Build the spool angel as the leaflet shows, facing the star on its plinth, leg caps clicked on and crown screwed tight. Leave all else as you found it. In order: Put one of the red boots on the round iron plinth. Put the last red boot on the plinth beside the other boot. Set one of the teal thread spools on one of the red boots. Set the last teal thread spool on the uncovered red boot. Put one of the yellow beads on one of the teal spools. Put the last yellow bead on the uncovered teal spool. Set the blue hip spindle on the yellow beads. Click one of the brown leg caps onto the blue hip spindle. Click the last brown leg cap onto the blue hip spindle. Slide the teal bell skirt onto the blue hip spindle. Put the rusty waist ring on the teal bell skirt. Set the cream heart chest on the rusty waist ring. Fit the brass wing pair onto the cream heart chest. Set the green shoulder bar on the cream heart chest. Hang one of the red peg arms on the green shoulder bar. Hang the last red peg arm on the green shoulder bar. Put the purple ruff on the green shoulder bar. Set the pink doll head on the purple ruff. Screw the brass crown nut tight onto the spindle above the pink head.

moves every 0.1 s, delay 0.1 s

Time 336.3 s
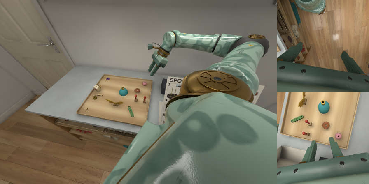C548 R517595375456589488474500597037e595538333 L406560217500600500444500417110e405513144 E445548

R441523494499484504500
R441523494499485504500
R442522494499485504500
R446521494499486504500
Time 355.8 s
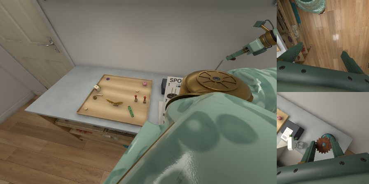C548 R636570381469583546583500556041e614531295 L406560217500600500444500417110e405513144 E445548

hold
R497503509e499506508
R494507518
R493509520
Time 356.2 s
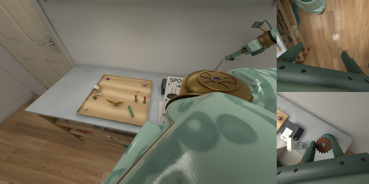C548 R635571384468583546583500556041e613531297 L406561217500600500444500417110e405513145 E445548

R496510514
R498511507
R499513502
R500520500
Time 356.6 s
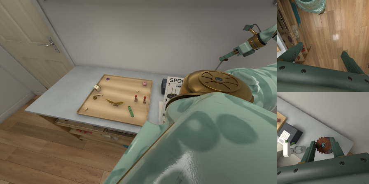C548 R633576389469583546583500556041e612534302 L406561217500600500444500417110e405513144 E445548

R501528499
R500533499
R500534499
R500533500
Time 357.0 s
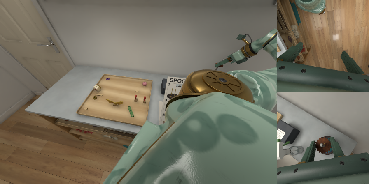C548 R633587389469583546583500556041e613540301 L406560217500600500444500417110e405513144 E445548

R501531500
R500524500
R500515499
R500507499
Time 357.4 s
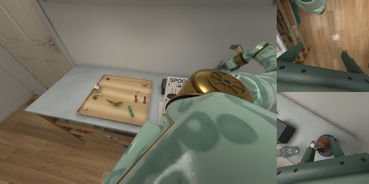C548 R633599389469583546583500556041e612547302 L406560217500600500444500417110e405513144 E445548

R500502499500500500510
R501501500500500500508
hold
hold
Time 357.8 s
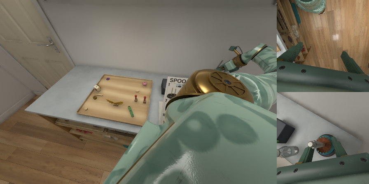C548 R633600389469583546583500556049e612548302 L406561217500600500444500417110e405513144 E445548

hold
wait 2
R500493500
R500484500
R500470500
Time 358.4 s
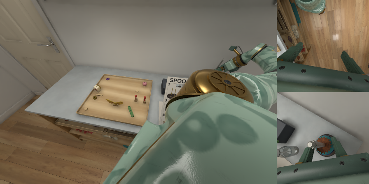C548 R633599389469583546583500556049e612547302 L406560217500600500444500417110e405513144 E445548

R498459500e501480496
R491450503499502499500e501475494
R485450505499503499500e501474495
R486466504499502499500
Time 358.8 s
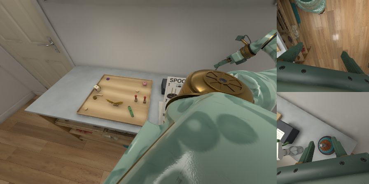C548 R632584389470584546583500555049e613539301 L406560217500600500444500417110e405513144 E445548

R494487502
hold
hold
hold
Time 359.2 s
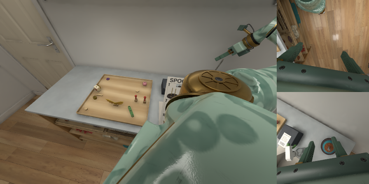C548 R629575390471584545584500554049e613534300 L406561217500600500444500417110e405513144 E445548

hold
Re500504500
Re500510500
Re500514501
Re500514502
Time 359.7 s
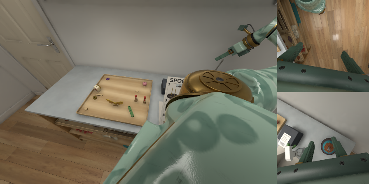C548 R629575390471584546584500554049e613536300 L406560217500600500444500417110e405513144 E445548

hold
hold
hold
R486501504499503500505
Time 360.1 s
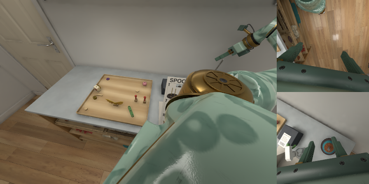C548 R629576390471584546584500554049e613540301 L406561217500600500444500417110e405513144 E445548

R471503509498505499500
R457508514497508498500e501508499
R448512517496510497500e499509504
R442515517495511498500e497507509
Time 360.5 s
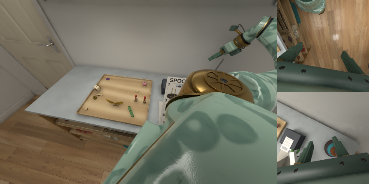C548 R618577394475586545588500548054e613541300 L406561217500600500444500417110e405513144 E445548

R439517514495511498500e496503513
R438517510495511498500e495502516
R438517506495511499500e493500521
R438517502495511499500e491499524
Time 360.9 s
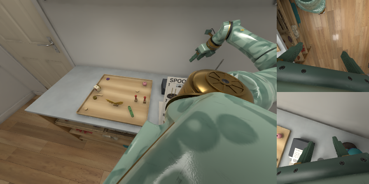C548 R593584399486590542594499534054e612543305 L406561217500600500444500417110e405513144 E445548

R437517498495511499500e489499526
R437515494495511499500e487499528
R437514491494511500500e484500531
R437514488494511500500
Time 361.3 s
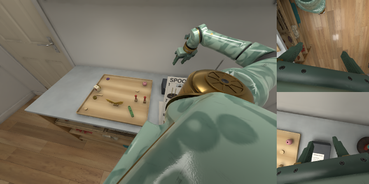C548 R568591399494593537598499519054e607542315 L406560217500600500444500417110e405513144 E445548

R437514488495511500500
R436513488495511500500
R436512488494511500500
R437512488494511500500
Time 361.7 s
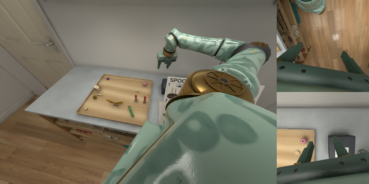C548 R541596394499595530600500503054e597541330 L406560217500600500444500417110e405513144 E445548

R437513488495511501500
R436512488495511501500
R435511488495511501500
R435511488495510502500
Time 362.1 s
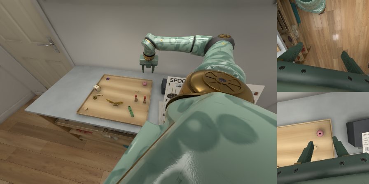C548 R514602388503597522599500488054e579541346 L406560217500600500444500417110e405513144 E445548

R435511488495510502500e442499523
R436510489495510502500
R435509489495511502500
R435511488495511502500
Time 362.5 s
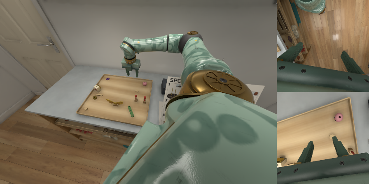C548 R487606384504599514596500473054e554541356 L406560217500600500444500417110e405513144 E445548

R435510489495511503500
R435511489495510503500
R435510489496510503500
R440509490497509503500
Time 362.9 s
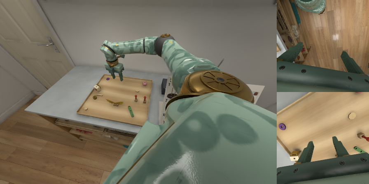C548 R460611378504600506591499458054e528545357 L406560217500600500444500417110e405513144 E445548

R448508491497508503500
R463506494498506503500
R476504496499504502500
R489502499
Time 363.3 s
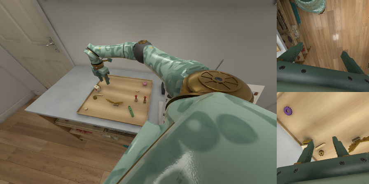C548 R439614374501600501585499448054e507549351 L406560217500600500444500417110e405513144 E445548

R496500500500501501500
hold
hold
hold
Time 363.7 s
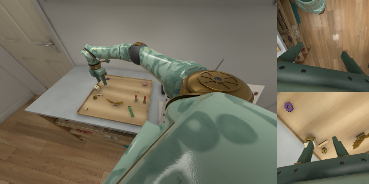C548 R435615374500600500584500446054e503550349 L406560217500600500444500417110e405513144 E445548

hold
R501500500 B501501500
B505502500
B511505500
B517507500
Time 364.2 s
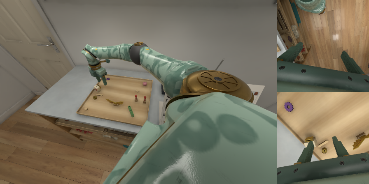C548 R435615374500600500584500446054e503550350 L406560217500600500444500417110e404513144 E445548

B520509500
B522509500
B522509499
B520508499
